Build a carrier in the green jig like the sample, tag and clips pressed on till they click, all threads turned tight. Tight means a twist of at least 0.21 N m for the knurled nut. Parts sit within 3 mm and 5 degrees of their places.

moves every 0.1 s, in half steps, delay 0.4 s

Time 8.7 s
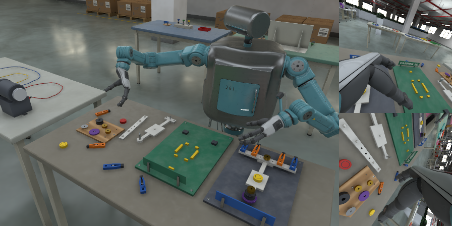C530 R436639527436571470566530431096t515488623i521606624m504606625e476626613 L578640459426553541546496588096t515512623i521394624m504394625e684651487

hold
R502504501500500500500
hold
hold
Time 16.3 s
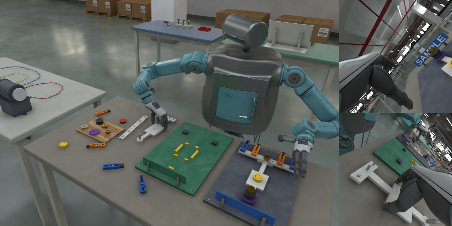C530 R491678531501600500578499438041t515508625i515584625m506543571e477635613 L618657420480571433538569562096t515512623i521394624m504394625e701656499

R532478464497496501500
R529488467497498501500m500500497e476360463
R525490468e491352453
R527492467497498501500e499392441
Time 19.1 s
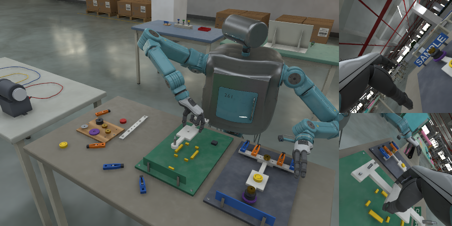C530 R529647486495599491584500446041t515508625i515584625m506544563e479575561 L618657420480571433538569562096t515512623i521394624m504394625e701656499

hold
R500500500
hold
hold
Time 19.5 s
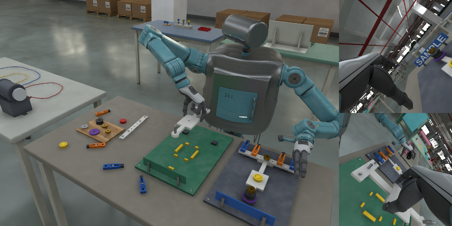C530 R529636486495599491584500446041t515508625i515584625m506544563e479573563 L618657420480571433538569562096t515512623i521394624m504394625e701656499

R496498501
R483494501500504500500
R467490504499510497500e493502523
R450484507499514496500e491500537
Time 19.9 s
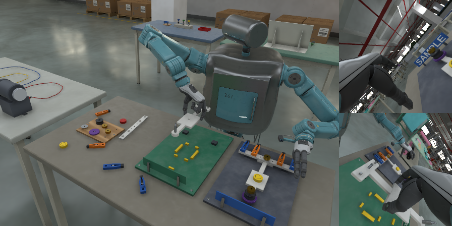C530 R529636486495599491584500446041t515508625i515584625m506544563e479573563 L618657420480571433538569562096t515512623i521394624m504394625e701656499

R433480513499518496500e488504546
R421476517499522496500e487508557
R417474524499526496500e487510563
R415476530498526493500e490512566
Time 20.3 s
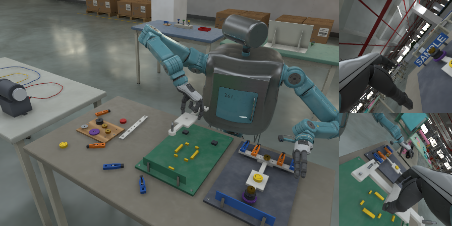C530 R524634486495600491581499442041t515508625i515584625m506544563e478573568 L618657420480571433538569562096t515512623i521394624m504394625e701656499

R416478535498526493500e492514567
R419482538498528493500e494518565
R425486540498528493500e494524565
R433492542496524492500e496530561
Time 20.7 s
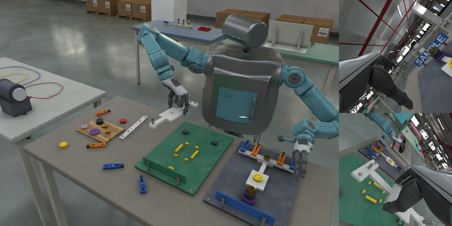C530 R507629491498600491570495429041t515508625i515584625m506544563e475576581 L618657420480571433538569562096t515512623i521394624m504394625e701656499

R441500540496522492500e497536558
R451508537496520492500e496544553
R463516532496518492500
R480524523494514492500e489576536
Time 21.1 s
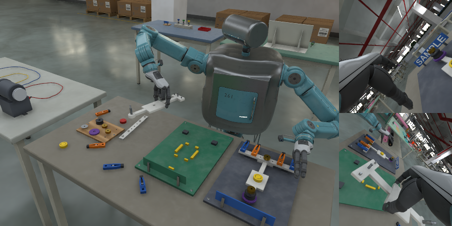C530 R491626499503599489555489417041t515508625i515584625m506544563e473581595 L618657420480571433538569562096t515512623i521394624m504394625e701656499

R497526510494506492500e485590516
R504520501495502494500e487576500
R504512499499500497500e489568495
R509504497499498497500e492558487 Le500498500
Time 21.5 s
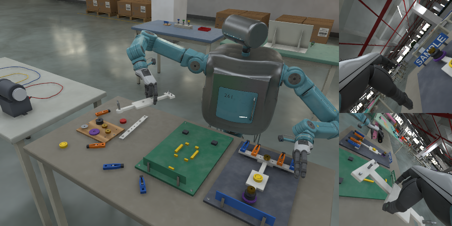C530 R481629506508599484541483411041t515508625i515584625m506544563e472594605 L618657420480571433538569562096t515512623i521394624m504394625e701656499

R513508493499498497500e496534486
R516510488499496497500e496512492
R523512486497494495500e495506488
R529510482495492494500e495514482
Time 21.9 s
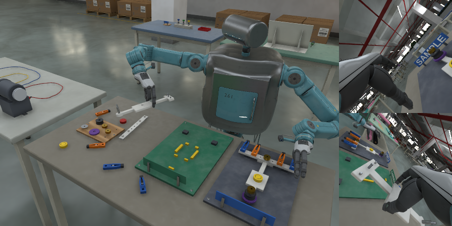C530 R482633507511598481539478411041t515508625i515584625m506544563e469610604 L618657420480571433538569562096t515512623i521394624m504394625e701656499

R534512477495490494500e494518479
R539508476495488494500e494522471
R541506477495488494500e494516471
R538506478497488495500e495512469
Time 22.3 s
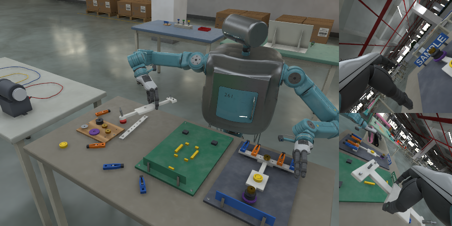C530 R487635504515597480542476413041t515508625i515584625m506544563e469613602 L618657420480571433538569562096t515512623i521394624m504394625e701656499

R533500481497490495500e496510472
R528500484497490495500e497508476
R523500488497492497500e498506485
R515500492e499504489
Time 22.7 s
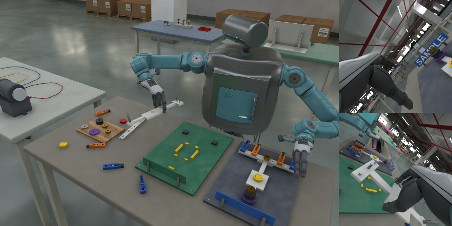C530 R495637499521596479548471417041t515508625i515584625m506544563e467617595 L618657420480571433538569562096t515512623i521394624m504394625e701656499

R508498496500498500500e499502496
R503498499
hold
hold
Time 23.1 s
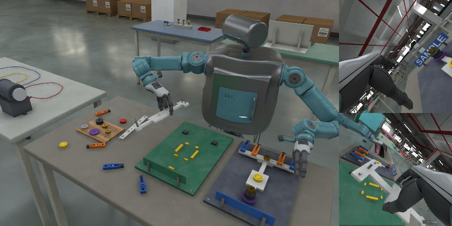C530 R501637495525595479553469421041t515508625i515584625m506544563e467618592 L618657420480571433538569562096t515512623i521394624m504394625e701656499

hold
R504500499500498500500
R514500494501496503500
R524498489502492507500e497500470
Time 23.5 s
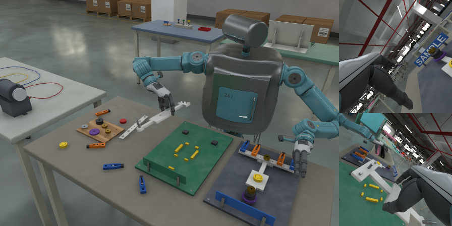C530 R501637495525595479553469421041t515508625i515584625m506544563e467618591 L618657420480571433538569562096t515512623i521394624m504394625e701656499

R532498485503488509500e497494463
R541496481505486512500e498490453
R551496478504484514500e499486441
R557496478505480516500e502478434
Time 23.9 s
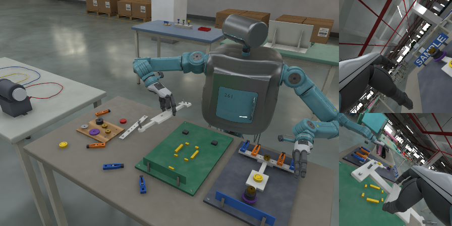C530 R504637494523595481556471423041t515508625i515584625m506544563e467619588 L618657420480571433538569562096t515512623i521394624m504394625e701656499

R560494477504478520500e504468432
R558494480504478520500e508460435
R555494486502480520500e512454441
R546494487502482520500e514450450
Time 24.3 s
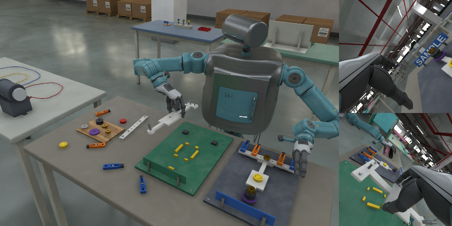C530 R514637490516598487568480430041t515508625i515584625m506544563e466616576 L618657420480571433538569562096t515512623i521394624m504394625e701656499

R536496492501484517500e511456464
R525498495500488513500e509464478
R514498496500492508500e509470486
R507496498500496506500
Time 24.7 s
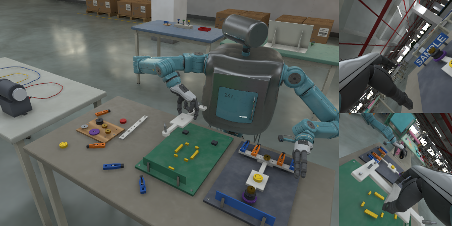C530 R525636486502600491580493441041t515508625i515584625m506544563e469606563 L618657420480571432538569562096t515512623i521394624m504394625e701656499

hold
R500500500
hold
hold
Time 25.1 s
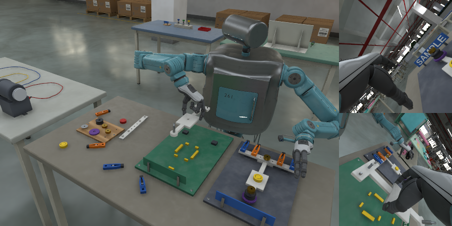C530 R529635486495599491584500446041t515508625i515584625m506544563e470600559 L618657420480571432538569562096t515512623i521394624m504394625e701656499

R502528501
R502560501
R500592500
R498606499e494540506
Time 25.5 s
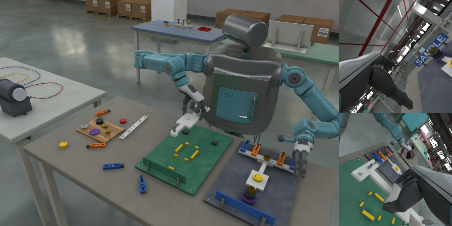C530 R529636486494599492584500446041t515508625i515584625m506544563e470600559 L618657420480571433538569562096t515512623i521394624m504394625e701656499

R499606502t500534494m500501500e497538503
R502592501498500499500e497534503
R502572501e500528500
R500550500
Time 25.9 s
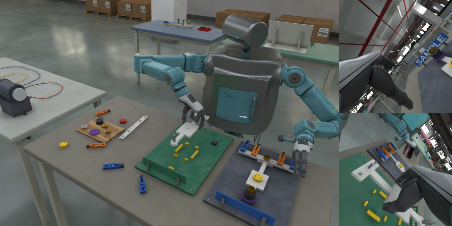C530 R529653486494600492584500446041t515508625i515584625m506544563e470607560 L618657420480571433538569562096t515512623i521394624m504394625e701656499

R500526500
hold
hold
Rt503534494
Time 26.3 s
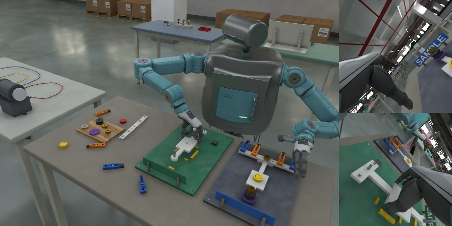C530 R529669486495599491584499446042t514508625i515584625m506545563e469613560 L618657420480571432538569562096t515512623i521394624m504394625e701656499

hold
hold
R500500500
R501506498502502501500
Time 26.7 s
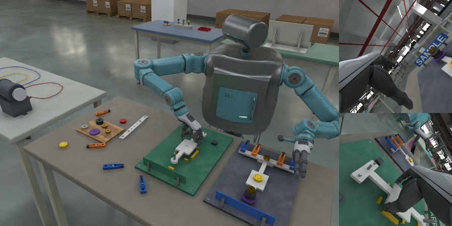C530 R529671486495599491584499446042t514508625i515584625m506545563e469614560 L618657420480571433538569562096t515512623i521394624m504394625e701656499

R503510499
R503510499503502499500
R500510500
R500512500
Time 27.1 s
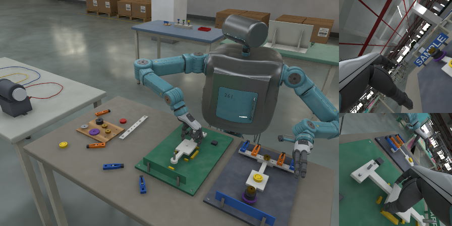C530 R529671485495599491584500445042t514508625i515584625m506545563e470614559 L618657420480571433538569562096t515512623i521394624m504394625e701656499

R500512500
R500510500
R500510500
R500510500t504534494
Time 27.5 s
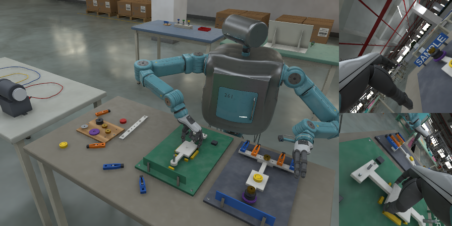C530 R529674485495600493583500445042t514508625i515584625m506545563e470615559 L618657420480571433538569562096t515512623i521394624m504394625e701656499

R500510500
R500508500
hold
hold
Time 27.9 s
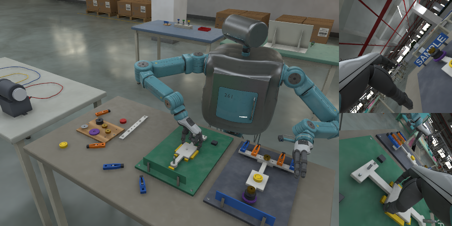C530 R529676485495600493583500445042t514508625i515584625m506545563e470616559 L618657420480571433538569562096t515512623i521394624m504394625e701656499

Rt503531495i503469494 L500486500499502497500
Rt501514499i501486499 L500474500497506495500
Rt500499500i500501500 L500470500497506495500
L500476500498506493500
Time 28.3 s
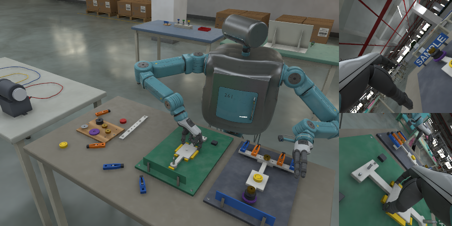C530 R529677485495600492583500445042t515508625i515584625m506545563e470617558 L618657420480571433538569562096t515512623i521394624m504394625e701656499

R500498500t500499500i500502500 L500486500
R500492500t500499500i500502500
R500482500t500497500i500503500
R500472500t501493500i500508500m500499505 L500498500
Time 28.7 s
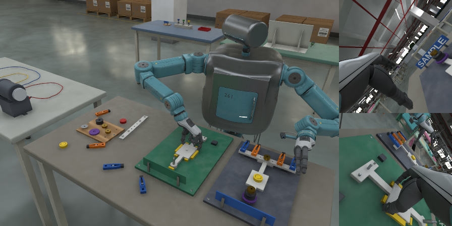C530 R529677485495600492583500445045t514505625i515586625m506545563e470617559 L618652420481571432543568559096t515512623i521394624m504394625e703651496

R497450501497500501500t501495500i500506500m500498507
R491428503497500503500i500504500m500499508e493466515
R479408508494500505500m500500506e492458525 L500500500
R469398513489500507500m500500505e490460539
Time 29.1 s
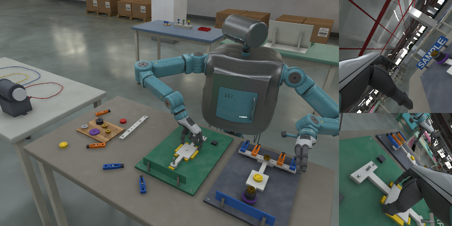C530 R529674485495600493583500445050t514502625i515590625m506545563e470615559 L618651420481571432544568558096t515512623i521394624m504394625e703651496

R454398519484498512500e490464551
R440406523480498517500
R429416526477498520500
R423426531475498519500
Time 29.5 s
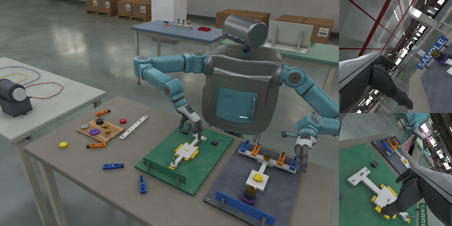C530 R525655487492599487583500444054t515499625i515594625m506544572e468608564 L618651420481571432544568558096t515512623i521394624m504394625e703651496

R417434533473498521500
R412442533470498522500
R419456531472498523500
R428468528477498520500
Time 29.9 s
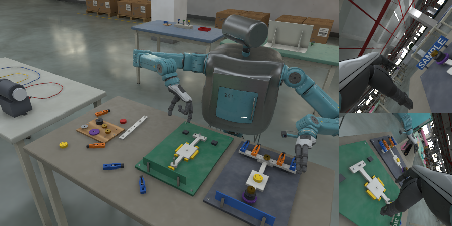C530 R510636492479593471584502446054t515499625i515594625m506543574e466604579 L618651420481571432544568558096t515512623i521394624m504394625e703651496

R445478521483498516500
R460486515486498510500
R479492506
R493498502497500501500
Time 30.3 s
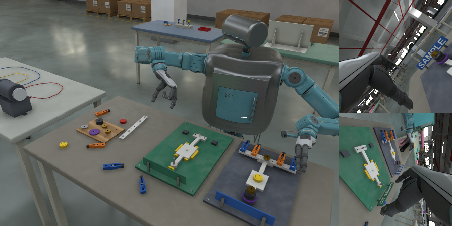C530 R492626498466581452584504447054t515499625i515594625m506543574e467606596 L618651420481571432544568558096t515512623i521394624m504394625e703651496

hold
hold
hold
Rt500499500i500502500
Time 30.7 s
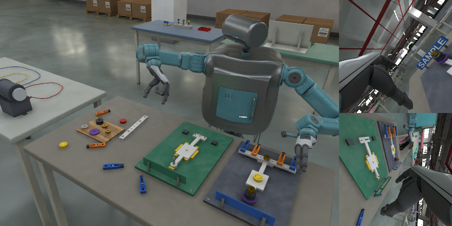C530 R487623500463576447585504447054t515499625i515594625m506543574e469608601 L618651420481571432544568558096t515512623i521394624m504394625e703651496

Rt500496500i500506500
Rt500491499i500509499
Rt500490498i501509498
hold
Rt500496499i500503499
hold
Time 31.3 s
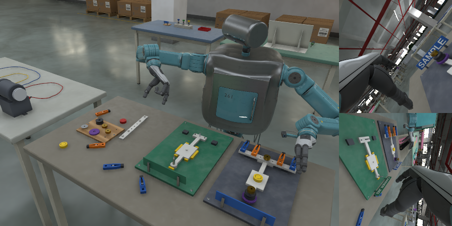C530 R487624500463576447585504447061t515495624i515600625m506543574e469608602 L618651420481571432544568558096t515512623i521394624m504394625e703651496

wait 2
B497494501
B491484504
B484471507
B479461509
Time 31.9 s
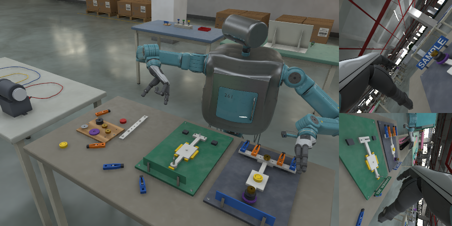C530 R487624500463576447585504447072t515488623i515606623m506543574e469608602 L618651420481571432544568558096t515512623i521394624m504394625e703651496

B475453511
B472449512
B472448512
B473450511
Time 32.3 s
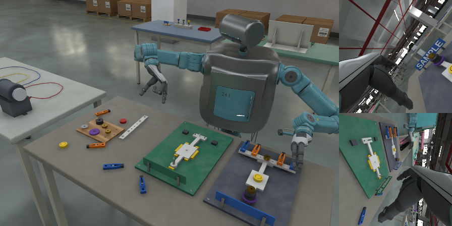C530 R482624506464576446586504448072t515488623i515606623m506543574e460608609 L614651428482571432543568559096t515512623i521394624m504394625e697651508

B476455510
B480464509
B486474506
B492486503
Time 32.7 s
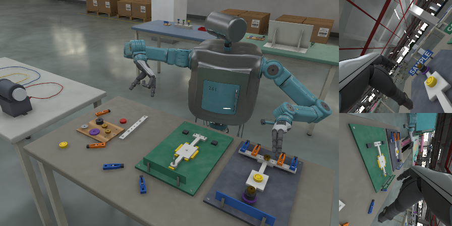C530 R468623521466576445587504451072t515488623i515606623m506543574e442608624 L603651448484571431541568560096t515512623i521394624m504394625e683651531

hold
hold
hold
hold
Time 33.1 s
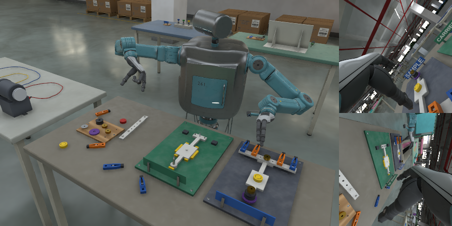C530 R458624531467576444588504454072t515488623i515605623m506543574e432608632 L595651461486571431540568561096t515512623i521394624m504394625e674651544

R497500501
hold
hold
R499526497521500488500t500508502i500491502
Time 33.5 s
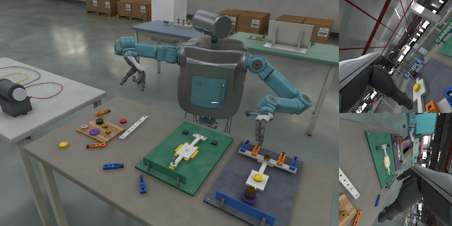C530 R459624531467576444588504454072t515488623i515606623m506543574e433608631 L596651461486571431540568562096t515512623i521394624m504394625e675651544

R497556495541500475500t500514502i500485502
R497590491556500467500t500515500i500483496
R495614490561500465500t500512496i500487492
R497628491554500469500t500510491i500489485
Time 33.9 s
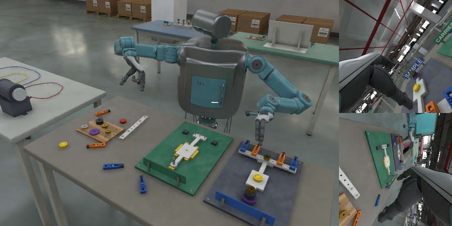C530 R458626531470580448589504454070t515489623i515604624m506543574e432607630 L596651461486571431540568561096t515512623i521394624m504394625e675651544

R496630492541500477500t501512483i501489486
R497622495528500486500t500510486i501490491e502522459
R499606497515500492500t501511490i501497496
R500580500507502498500t500504496i501497499
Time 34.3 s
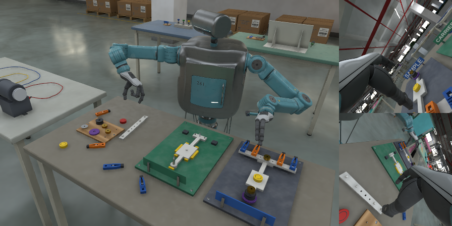C530 R458649531492599486589501455042t515506621i515583617m506543574e431610615 L595651461486571431540568562096t515512623i521394624m504394625e675651544

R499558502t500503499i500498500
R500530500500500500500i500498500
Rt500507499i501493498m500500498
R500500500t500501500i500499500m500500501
